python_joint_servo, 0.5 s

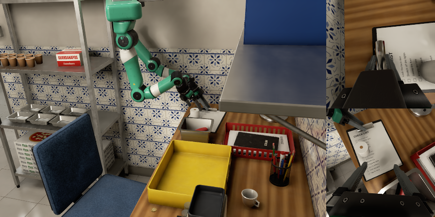R joints 26 2 120 -154 101 -45, 349 -249 139, 46 26 -85, 49 -87 0, 80. L joints -23 31 45 9 -39 -15, 497 -34 22, 51 -32 -80, -54 -84 0, 30. Torso joints 334. Base. Camera -71 -1804 854, 14 90 -41, 98 -17 -5
right.servo_j([0.446, 0.038, 2.093, -2.683, 1.762, -0.784])
right.gripper.move(0.080)
left.servo_j([-0.393, 0.539, 0.779, 0.164, -0.683, -0.269])
left.gripper.move(0.030)
torso.move(0.334)
base.move(0.000, 0.000, 0.000)

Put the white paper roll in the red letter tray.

right.servo_j([0.110, -0.017, 1.921, -2.721, 1.439, -0.721])
left.servo_j([-0.393, 0.538, 0.776, 0.163, -0.682, -0.268])
left.gripper.move(0.000)
